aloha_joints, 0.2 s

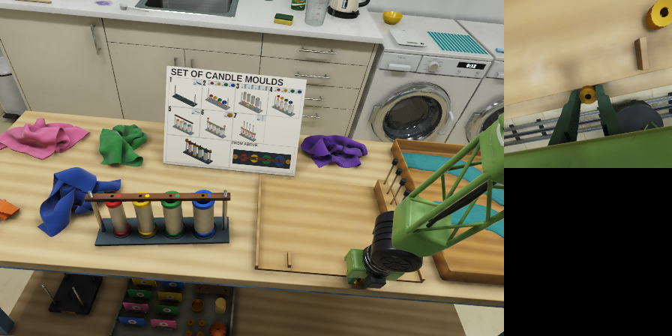R joints 8 34 131 -52 6 76, 684 -111 7, 17 -11 -98, -54 -84 0, 26. Torso joints 570. Base. Camera 475 374 760, 60 -41 -68, -50 -86 8
[0.142, 0.595, 2.288, -0.904, 0.112, 1.318, 0.25, 0.570, 0.000, 0.000, 0.000]

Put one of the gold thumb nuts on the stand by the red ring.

[0.142, 0.578, 2.284, -0.778, 0.126, 1.191, 0.15, 0.570, 0.000, 0.000, 0.000]
